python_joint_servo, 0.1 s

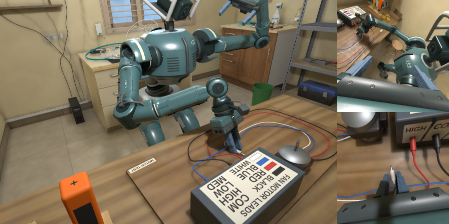R joints 65 32 -60 98 -128 90 46, 563 -137 29, 43 6 -90, 13 -99 0, 21. L joints 88 65 -22 117 -33 90 13, 243 183 384, -1 -83 -56, -93 -20 31, 110. Torso joints 258. Base. Camera 867 -602 460, -72 49 -49, 58 81 -4
right.servo_j([1.138, 0.564, -1.039, 1.710, -2.241, 1.579, 0.804])
right.gripper.move(0.021)
left.servo_j([1.528, 1.131, -0.385, 2.040, -0.584, 1.571, 0.226])
left.gripper.move(0.110)
torso.move(0.258)
base.move(0.000, 0.000, 0.000)

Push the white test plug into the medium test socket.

right.servo_j([1.137, 0.565, -1.040, 1.710, -2.242, 1.578, 0.804])
right.gripper.move(0.000)
